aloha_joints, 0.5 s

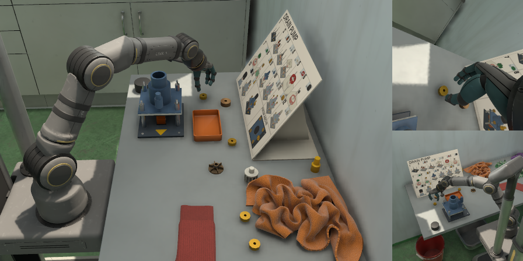R joints -39 29 5 79 4 36 -10, 458 402 57, 0 0 -100, 64 77 -1, 37, tips 13 14 105, 18 64 105, 3 64 105. Torso joints 374. Base. Camera 410 -754 809, 1 77 -63, 100 -3 -1
[-0.683, 0.505, 0.079, 1.374, 0.074, 0.629, -0.182, 0.46, 0.013, 0.014, 0.105, 0.018, 0.064, 0.105, 0.003, 0.064, 0.105, 0.374, 0.000, 0.000, 0.000]

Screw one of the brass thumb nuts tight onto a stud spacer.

[-0.683, 0.510, 0.080, 1.389, 0.074, 0.608, -0.183, 0.46, 0.013, 0.014, 0.105, 0.018, 0.064, 0.105, 0.003, 0.064, 0.105, 0.374, 0.000, 0.000, 0.000]
